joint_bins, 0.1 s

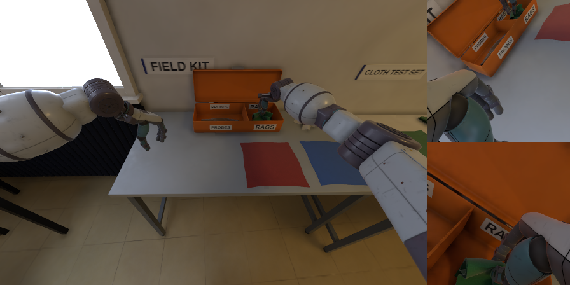R joints 93 30 -70 48 58 -49 21, 1022 -306 888, 2 0 -100, 100 0 2, 0, tips 22 51 152, 31 69 155, 6 67 152. L joints 89 64 -68 117 70 -68 22, 650 250 994, -12 7 -99, -85 50 14, 49, tips 22 -23 153, 30 -92 155, 6 -93 155. Torso joints 481. Base. Head 0 45. Camera 196 0 1447, 71 0 -71, 0 -100 0

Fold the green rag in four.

128 127 128 126 128 129 127 0 128 128 128 128 128 128 128 128 128 128 128 128 128 128 128 128 106 128 128 128 128 128 128 128 128 128 128 128 128 128 128 128
